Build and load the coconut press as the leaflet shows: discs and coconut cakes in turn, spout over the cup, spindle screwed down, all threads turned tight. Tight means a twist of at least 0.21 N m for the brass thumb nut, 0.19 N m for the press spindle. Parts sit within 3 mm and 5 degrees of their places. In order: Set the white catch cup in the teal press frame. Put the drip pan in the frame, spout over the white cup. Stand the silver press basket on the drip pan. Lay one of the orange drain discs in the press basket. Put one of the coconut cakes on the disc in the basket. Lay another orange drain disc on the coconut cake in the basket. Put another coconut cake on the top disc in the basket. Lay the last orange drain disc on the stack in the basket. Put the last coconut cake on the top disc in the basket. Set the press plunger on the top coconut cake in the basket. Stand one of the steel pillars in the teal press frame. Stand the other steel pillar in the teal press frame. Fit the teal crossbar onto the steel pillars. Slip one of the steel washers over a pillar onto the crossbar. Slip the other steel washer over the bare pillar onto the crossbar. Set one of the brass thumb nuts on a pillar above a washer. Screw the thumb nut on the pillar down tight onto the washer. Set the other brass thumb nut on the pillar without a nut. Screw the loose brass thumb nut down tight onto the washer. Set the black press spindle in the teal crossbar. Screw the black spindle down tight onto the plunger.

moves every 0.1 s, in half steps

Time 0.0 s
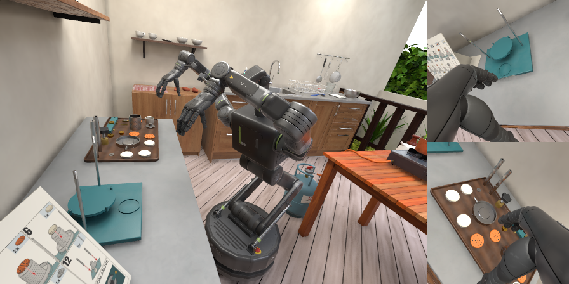C525 R448570535500600500424500435096t515488623i521606624m504606625r487607622l472604602e506556608 L489573429500600500576500565096t515512623i521394624m504394625r487393622l472396602e568545397

R502498500 L504498501
L504496501
R502498498 L504490501e494504499
L504484501e490506498
R504500499e501488508 L504478501500500502500e490502500
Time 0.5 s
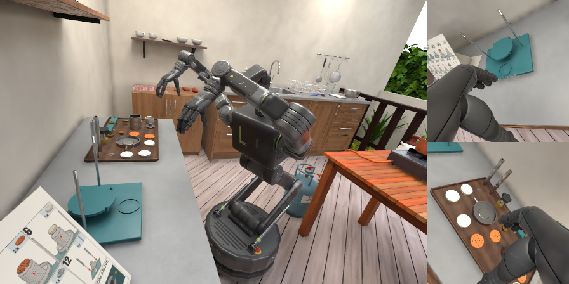C525 R448570535500600500424500435096t515488623i521606624m504606625r487607622l472604602e506555609 L489571430500600500576500565096t515512623i521394624m504394625r487393622l472396602e567546397

Re500486510 L504476501e491496503
R502500500e500482512 L504470501e495488505
Re498478512 L504468501e495484507
Re500474512 L504464501e497480508
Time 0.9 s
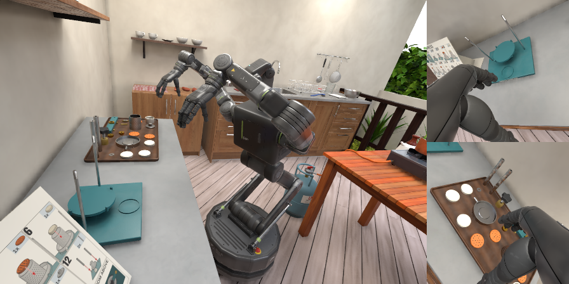C525 R448570535500600500424500435096t515488623i521606624m504606625r487607622l472604602e507551611 L490565430500600500576500565096t515512623i521394624m504394625r487393622l472396602e566544397

Re502472513 L502462498e498476510
Re502472513 L502458498e500474510
Re500470512 L502454498e498472512
Re500468512 L504456501e498472512
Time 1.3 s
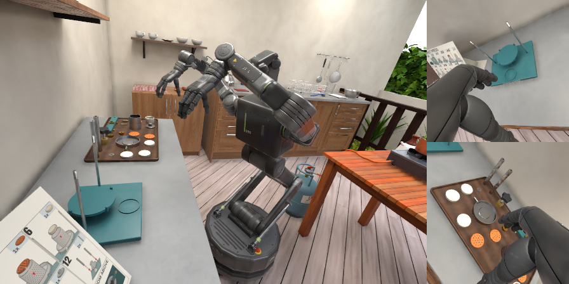C525 R448570535501600500424500435096t515488623i521606624m504606625r487607622l472604602e507545614 L490556430500600500576500565096t515512623i521394624m504394625r487393622l472396602e566538399

Re502466513 L502456500e500470512
Re502466511 L502454498e500468512
Re502468511 L502456498e498470512
Re502466511 L502458498e498472512
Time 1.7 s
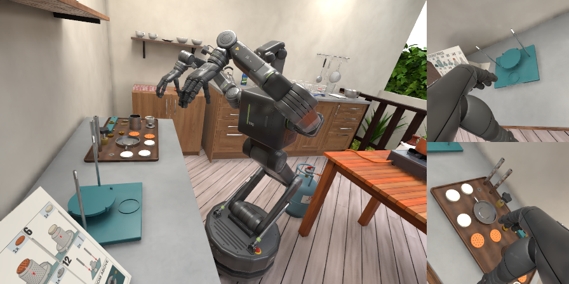C525 R448570535501600500424500435096t515488623i521606624m504606625r487607622l472604602e507538616 L490547430500600500576500565096t515512623i521394624m504394625r487393622l472396602e566532402

R502496498e503464509 L502458498e498472512
Re501466508 L500460498e496474511
Re501466508 L500466498e496476510
Re501468506 L500468498e497478508
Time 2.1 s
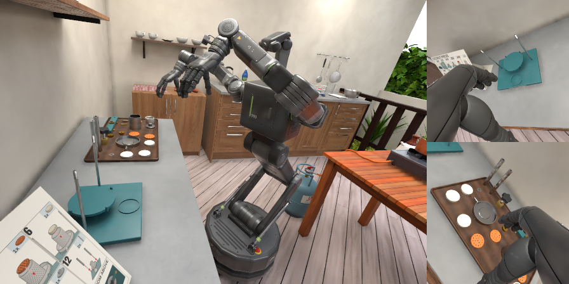C525 R448570535501600500424500435096t515488623i521606624m504606625r487607622l472604602e507531617 L490539430500600500576500565096t515512623i521394624m504394625r487393622l472396602e566526404

R502496500e501472504 L503474496e497484508
Re501480504 L502478498e493490507
L502482498e493494507
R502496498 L500488498e493502505
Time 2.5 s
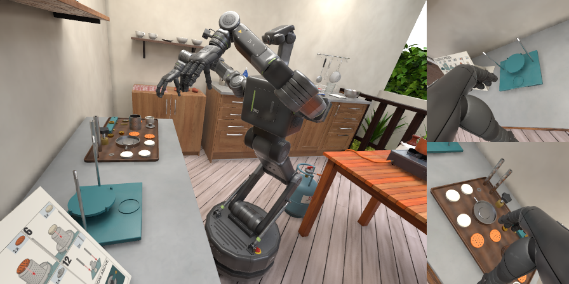C525 R448570535500600500424500435096t515488623i521606624m504606625r487607622l472604602e507526618 L490534430500600500576500565096t515512623i521394624m504394625r487393622l472396602e565524405

L500492498500500500500e489508506
Le491510505
hold
hold
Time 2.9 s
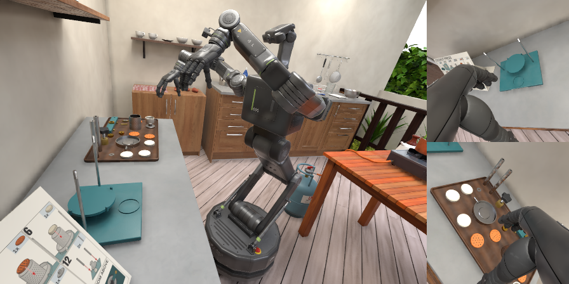C525 R448570535500600500424500435096t515488623i521606624m504606625r487607622l472604602e507525618 L489534430500600500576500565096t515512623i521394624m504394625r487393622l472396602e564526405

hold
hold
R502496500 B501501500
B502501499
R502498500 B503502498
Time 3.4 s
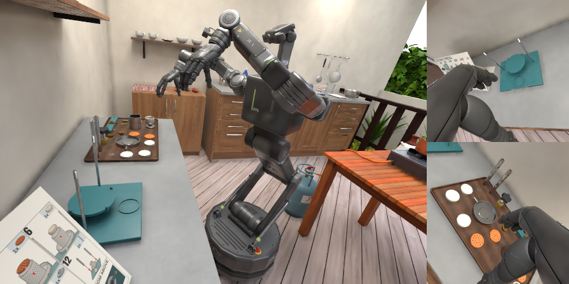C525 R448570535500600500424500435096t515488623i521606624m504606625r487607622l472604602e507525618 L489534429500600500576500565096t515512623i521394624m504394625r487393622l472396602e563526405

R504498503 B503503498
R503498505500498500500 B504504497
R505496505 B505504496
R503496507500498500500 B507504496
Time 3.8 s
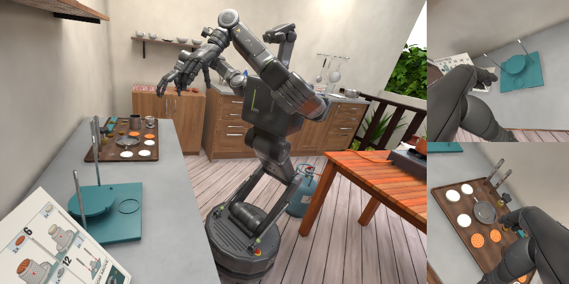C525 R448570535500600500424500435096t515488623i521606624m504606625r487607622l472604602e509525617 L488534428500600500577500564096t515512623i521394624m504394625r487393622l472396602e562526403

R503498509 B507505496
R503498509500498500500 B508506495
R505498509 B509507495
R505496509502498500500 B509507494
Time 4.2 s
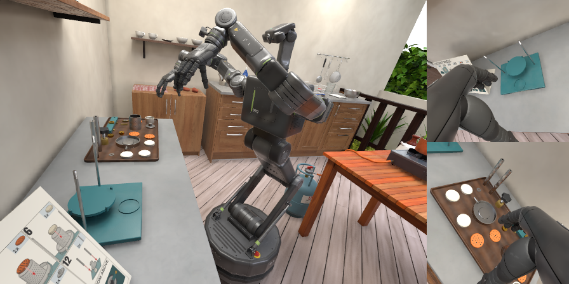C525 R448570535500600500424500435096t515488623i521606624m504606625r487607622l472604602e512524615 L486534425500600500577500563096t515512623i521394624m504394625r487393622l472396602e560526399

R504496511502496500500 B510508494
R506498513 B511508493
R504498513500498500500 B511508493
R504498513500498500500 B512509493
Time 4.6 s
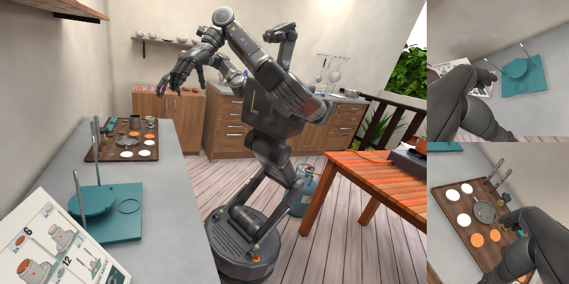C525 R448570535500600500424500435096t515488623i521606624m504606625r487607622l472604602e516523612 L483534422500600500579500562096t515512623i521394624m504394625r487393622l472396602e556526394

R504498515500496500500 B512509493
R506498515500496500500 B513510492
R506496515 B513510492
R506496515500498500500 B513510492
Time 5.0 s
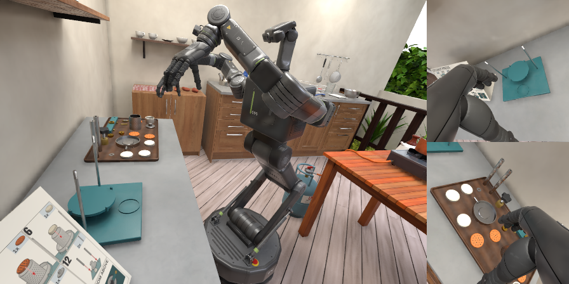C525 R448570535500600500424500435096t515488623i521606624m504606625r487607622l472604602e520523607 L480534418500600500580500560096t515512623i521394624m504394625r487393622l472396602e552526388

R505498515500496500500 B513510492
R504498517500496500500 B514510491
R507498517500496500500 B514510491
R505498514500496500500 B514510492
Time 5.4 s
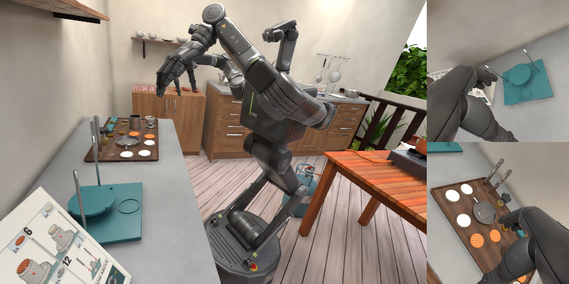C525 R448570535500600500424500435096t515488623i521606624m504606625r487607622l472604602e524523603 L475534413500600500582500558096t515512623i521394624m504394625r487393622l472396602e547525382

R505498514500496500500 B514510492
R507498517 B514510491
R505498516500498500500 B513510491
R505498516500496500500 B513510492
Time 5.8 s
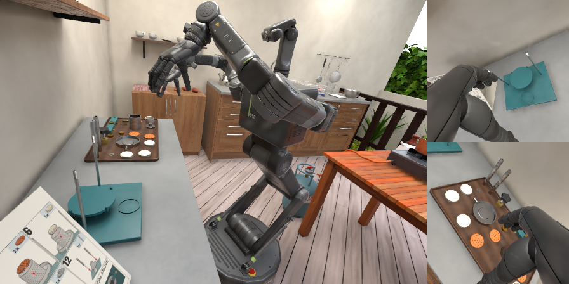C525 R448570535500600500424500435096t515488623i521606624m504606625r487607622l472604602e528523598 L472534409500600500583500556096t515512623i521394624m504394625r487393622l472396602e542525376

R505498514 B513510492
R505498514502496500500 B513510492
R506498512 B512509493
R506496512500498500500 B511509493
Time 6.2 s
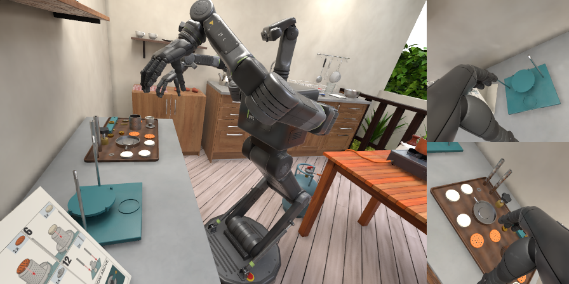C525 R448570535500600500424500435096t515488623i521606624m504606625r487607622l472604602e531524593 L467534405500600500584500554096t515512623i521394624m504394625r487393622l472396602e537525370

R506496514500498500500 B511509493
R504498512500496500500 B511508493
R504498510 B510507494
R504498510500498500500 B509507495
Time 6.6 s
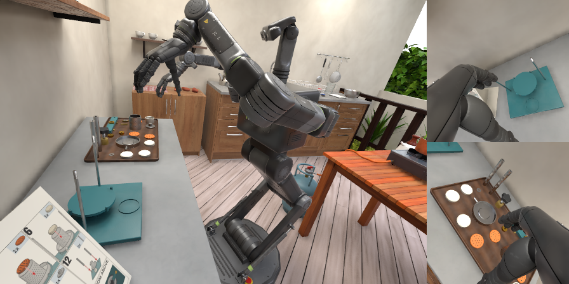C525 R448570535500600500424500435096t515488623i521606624m504606625r487607622l472604602e533525589 L464534401500600500585500552096t515512623i521394624m504394625r487393622l472396602e533525366

R504498510500498500500 B508506495
R504498508500498500500 B508506495
R504498508500498500500 B507505495
R502498506 B506505496
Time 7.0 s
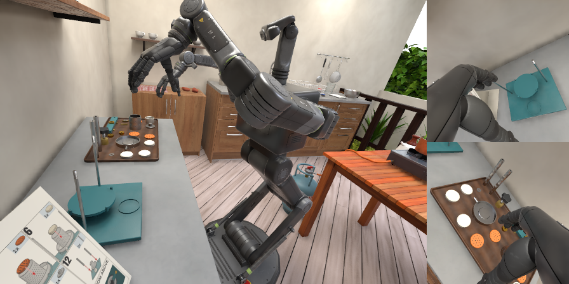C525 R448570535500600500424500435096t515488623i521606624m504606625r487607622l472604602e535526586 L462533399500600500586500551096t515512623i521394624m504394625r487393622l472396602e530525362

R502498504 B505504497
R504498504 B505503498
R504496502500498500500 B503502498
R502498502 B502502498
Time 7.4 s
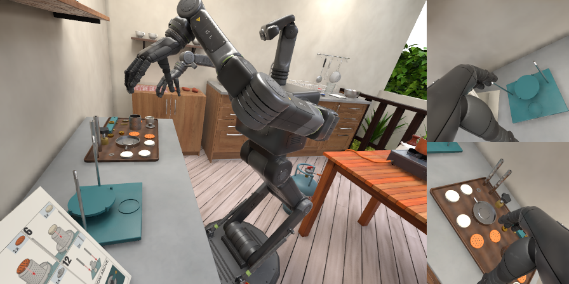C525 R448570535500600500424500435096t515488623i521606624m504606625r487607622l472604602e535526584 L460534398500600500587500550096t515512623i521394624m504394625r487393622l472396602e529525360

hold
hold
hold
hold
hold
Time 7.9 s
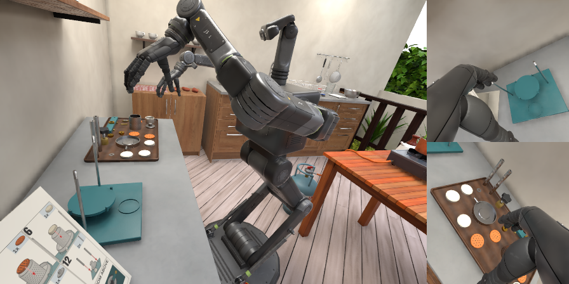C525 R448570535500600500424500435096t515488623i521606624m504606625r487607622l472604602e536526584 L460533398500600500587500550096t515512623i521394624m504394625r487393622l472396602e528525360

Rr500499500
Ri501500500m501500500r500480501l501492504
Ri502500500m502500500r501448487l503463506
Ri502500500r502438457l507439486
Rr502459447l506447460
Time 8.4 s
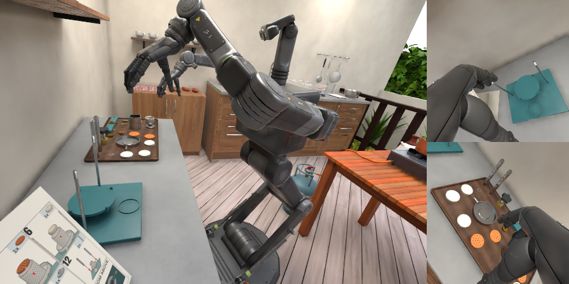C525 R448570535500600500424500435096t515488623i523605624m506606625r488553606l475564607e536526584 L460533398500600500587500550096t515512623i521394624m504394625r487393622l472396602e528525360

Rr502487461l504474456
Rr501499488l500496474
Rr500500498l500500492
R500498500t500502501i500494501m500497500r500500497l501501495 L504500496
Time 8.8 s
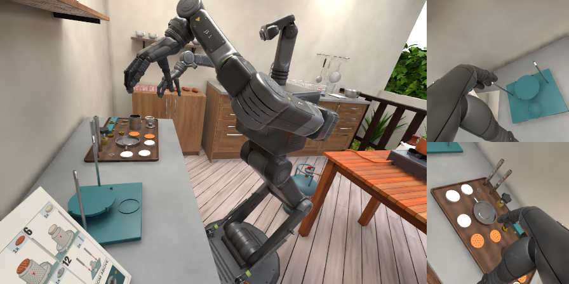C525 R448570535500600500424500435096t515488623i523606624m506606625r490540570l478538564e536526584 L460533398500600500587500550096t515512623i521394624m504394625r487393622l472396602e528525360

R490504510t500508501i500492501m500492500 L516502490e512492488
R478512522t500511501i501493501m500488500 L530504481e529488469
R463522541500502500500t500507501i501495500m500490500l500500499 L549510461e555480447
R449532557t500505500i500495500m500495500 L565520443e577476433
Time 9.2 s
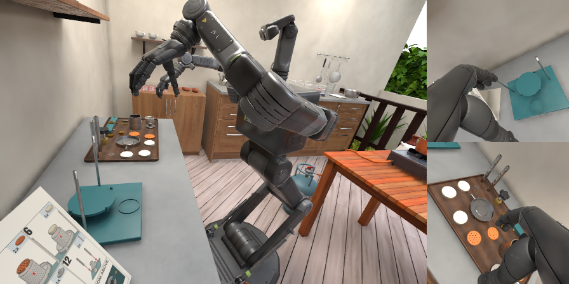C525 R444573540500600499424500435083t515498624i524597626m506595625r490540566l479539560e533527584 L466535394499600500587501550096t515512623i521394624m504394625r487393622l472396602e535523354

R441540567500504500500t500502500i499500500m501500500 L575526431e595480426
R435544573t500509501i500498501m500497500r500500499l500500499 L579528425e595498430
R435550575502504502500t500501500i500499500m500499500r499500500l500499500 L579530423e593520434
R435550575502504502500t500505500i500496500m500497500r500500499l500500499 L577530423
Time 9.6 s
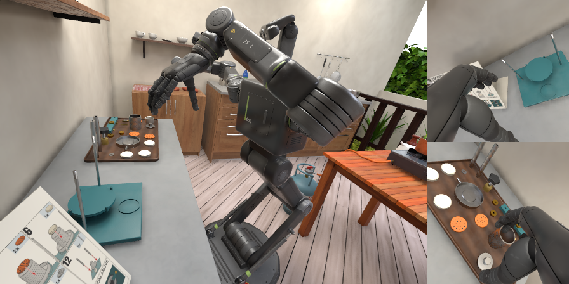C525 R430582556500600499422500437074t515504625i524593626m506592625r490540565l479539559e523533584 L482541379499600500587501550096t515512623i521394624m504394625r487393622l472396602e555523338

R437552571502504500500t500510500i500494500m500495500r500500497l500500498 L577532423
R435556571502504500500t500498500i500500499m500501500r500500501l501500500 L579530423
R439560567502506502500i500502500l500500501 L579530425
R441566565r500500502 L581530423
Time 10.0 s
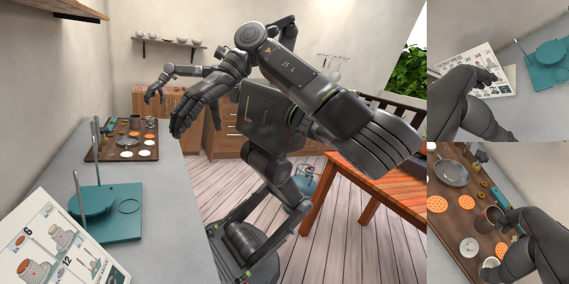C525 R417595571501600499420500439073t515504625i523591625m506592625r490540566l479539559e511539582 L498548363499600500587501550096t515512623i521394624m504394625r487393622l472396602e576532329

R447572561502504502500i500501500 L581532425
R455576551502504502500 L581532429
R471572533 L583530431500502498500
R484562516502502500500 L587530430
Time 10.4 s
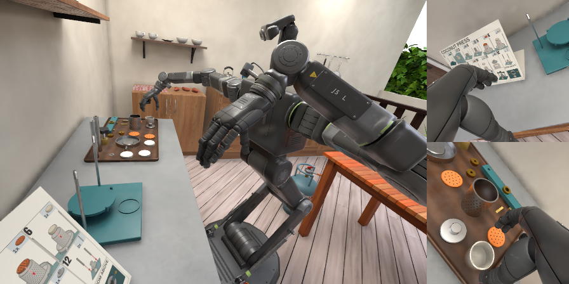C525 R408611581500600499419500441076t515501625i523592625m506593625r490540566l478539560e497546577 L515554348500600500587500549096t515512623i521394624m504394625r487393622l472396602e600540326

R494542506 L591530436
R500524500 L593528446
R500508498 L583520465
L568514483
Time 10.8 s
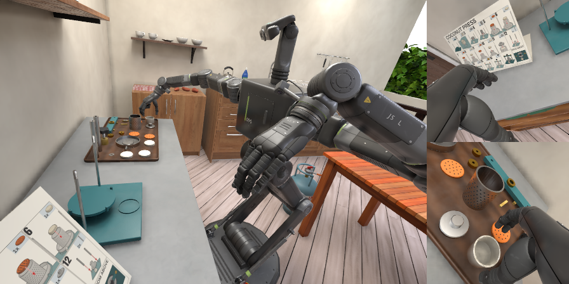C525 R407617582500600500419500442076t515501625i523592625m506593625r490540566l478539560e494548575 L534560338500600500587500549096t515512623i521394624m504394625r487393622l472396602e625544333

L544506495
L524502500
L508502500
hold
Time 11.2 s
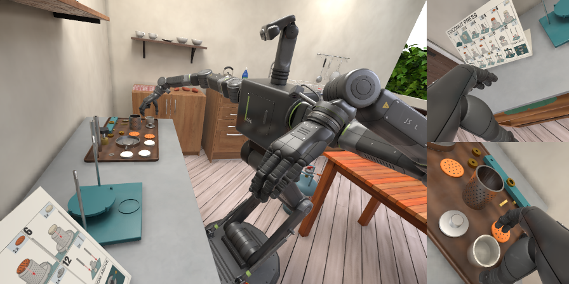C525 R407617582500600500419500442076t515501625i523592625m506593625r490540566l478539560e494548575 L541561338500600500587500549096t515512623i521394624m504394625r487393622l472396602e633545337

hold
hold
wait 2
R500496496 L498498494
hold
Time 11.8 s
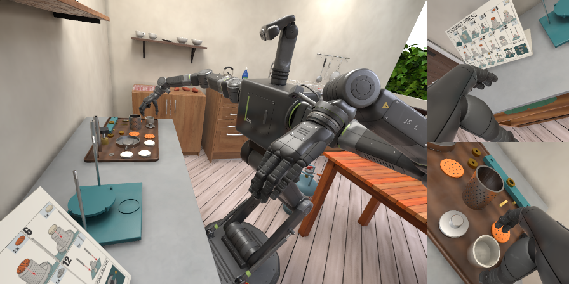C525 R407617582500600500419500442076t515501625i523592625m506593625r490540566l478539560e494548575 L541561338500600500587500549096t515512623i521394624m504394625r487393622l472396602e633545337

hold
hold
R498512496
R498528496
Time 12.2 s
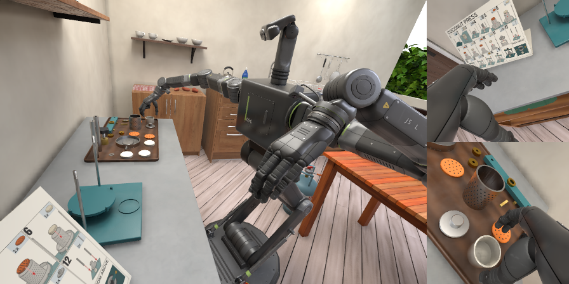C525 R407619582500600500419500442076t515501625i523592625m506593625r490540566l478539560e494548575 L541561337500600500587500549096t515512623i521394624m504394625r487393622l472396602e633545337

R498538496
R498538498
R500528498
R500516498
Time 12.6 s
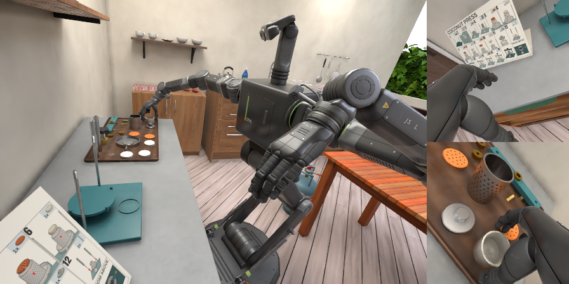C525 R407626582500600500419500442076t515501625i523592625m506593625r490540566l478539560e491550573 L541561338500600500587500549096t515512623i521394624m504394625r487393622l472396602e633545337

R500506496
hold
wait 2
Ri500497500m500497500
Rt500503500i500495500m500495500
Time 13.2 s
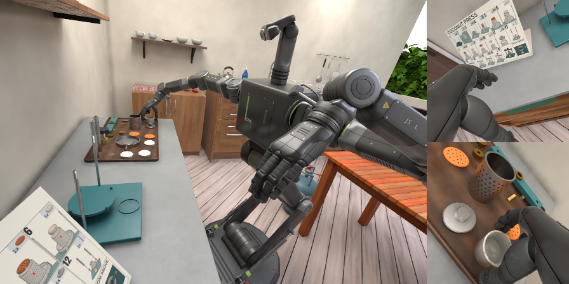C525 R407626582500600500419500442075t515501625i523591625m506591625r490540566l478539560e491550573 L541561337500600500587500549096t515512623i521394624m504394625r487393622l472396602e633545337

Ri500495500m500495500
Ri500495500m500495500
Rt500503500i500495500m500495500
Ri500495500m500495500
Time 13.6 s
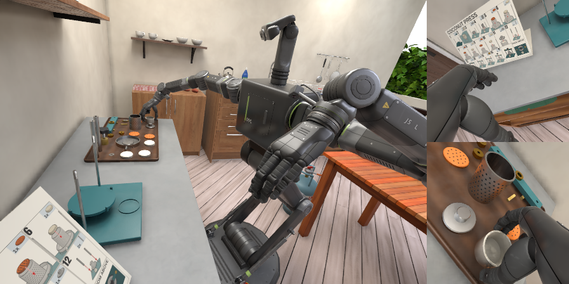C525 R407626582500600500419500442064t515505625i523584625m506585625r490540566l478539560e491550573 L541561337500600500587500549096t515512623i521394624m504394625r487393622l472396602e633545337

Rt500503500i500495500m500495500
Rt500503500i500495500m500495500
Ri500495500m500495500
Rt500503500i500495500m500495500
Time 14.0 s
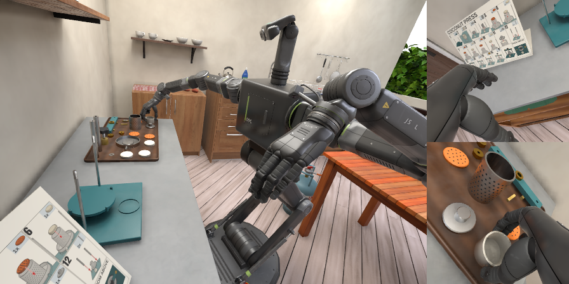C525 R407626582500600500419500442056t515508625i523579625m506579625r490540566l478539560e491550573 L541561337500600500587500549096t515512623i521394624m504394625r487393622l472396602e633545337

Rt500503500i500495500m500495500
Rt500503500i500495500m500495500
Rt500501500i500499500m500499500
Rt500507499i500498499m500498499r500500499l501500499
Rt500514499i500495499m500496498r500500497l501500497
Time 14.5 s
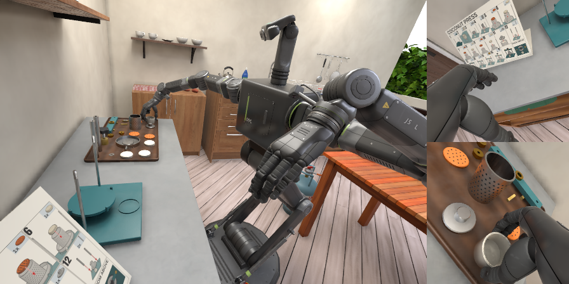C525 R407626582500600500419500442053t515508625i524576625m506576626r490540566l478539559e491550573 L541561337500600500587500549096t515512623i521394624m504394625r487393622l472396602e633545337

Rt500515499i499494499m500494498
Rt501516499i499491499m500491498r500500497l501500497
Rr500500497l501501497
hold
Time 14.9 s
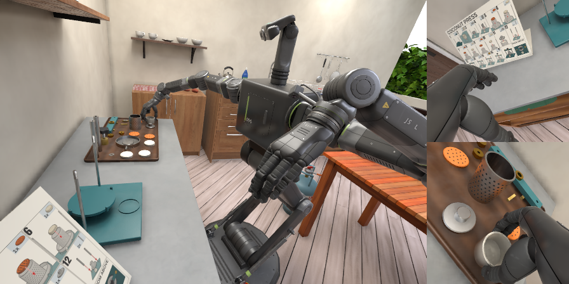C525 R407626582500600500419500442050t515510625i524575625m506575625r490540562l479539556e491550573 L541561338500600500587500549096t515512623i521394624m504394625r487393622l472396602e633545337

Rr500500497l500500498
Rr500501497l500500498
R500494498
R500482498
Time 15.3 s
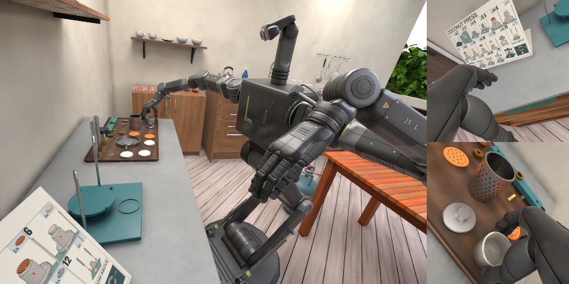C525 R407626582500600500419500442050t515510625i524575625m506575625r490540558l479540553e491550573 L541561338500600500587500549096t515512623i521394624m504394625r487393622l472396602e633545337

R502466494r500501498l500501499
R508456480
R517452460
R529450433r499501499l500501499
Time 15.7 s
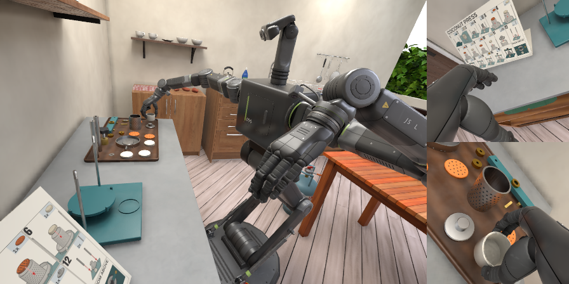C525 R408620579500600500419500442050t515510625i524575625m506575625r490541557l479541552e497546576 L541561338500600500587500549096t515512623i521394624m504394625r487393622l472396602e633545337

R536452413
R538458401
R538464397
R536468395
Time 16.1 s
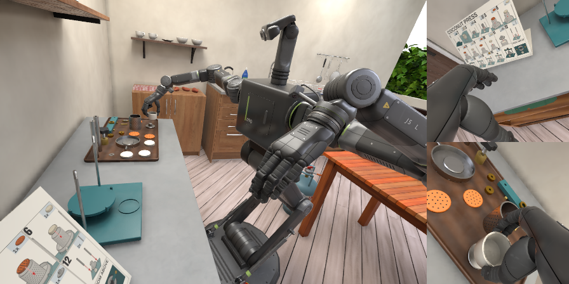C525 R417610559500600500419500442050t515510625i524575625m506575625r490542556l478542551e508539581 L541561337500600500587500549096t515512623i521394624m504394625r487393622l472396602e633545337

R534472393
R534476391
R532478391498496500500e504492500
R532480391500490500500
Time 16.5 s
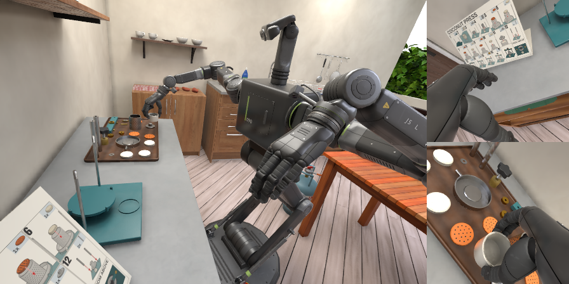C525 R424605537500600500419500441050t515510625i524575625m506575625r490542556l478542551e511534581 L541561337500600500587500549096t515512623i521394624m504394625r487393622l472396602e633545337

R530484391500484500500
R528486389498480498500
R526488390498476498500
R526490390500476498500
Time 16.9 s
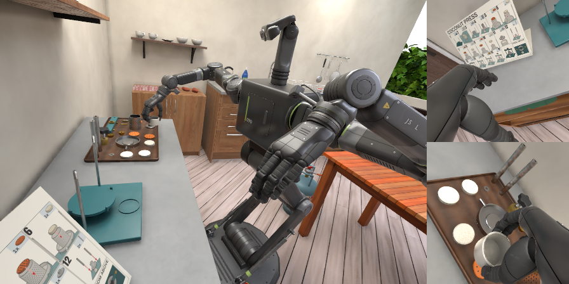C525 R430602514500600500428500430050t515510625i524575625m506575625r490542556l478542551e505537580 L541561337500600500587500549096t515512623i521394624m504394625r487393622l472396602e632545337

R524492390500474500500
R524494390500474500500
R522494388498474500500
R520496388498474498500
